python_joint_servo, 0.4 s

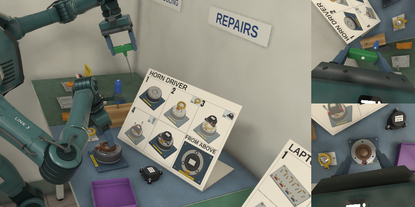R joints 56 33 -67 120 -131 96 57, 424 -80 96, 33 10 -94, 31 -95 1, 72. L joints 102 38 -75 98 87 -99 128, 511 149 337, 34 -6 -94, -87 36 -34, 75. Torso joints 384. Base. Camera 293 -1089 707, 25 87 -42, 97 -24 9
right.servo_j([0.978, 0.572, -1.168, 2.101, -2.294, 1.677, 0.987])
right.gripper.move(0.072)
left.servo_j([1.787, 0.657, -1.301, 1.706, 1.518, -1.719, 2.234])
left.gripper.move(0.075)
torso.move(0.384)
base.move(0.000, 0.000, 0.000)

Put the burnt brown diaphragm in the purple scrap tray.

right.servo_j([0.961, 0.567, -1.184, 2.069, -2.320, 1.642, 0.972])
left.gripper.move(0.066)
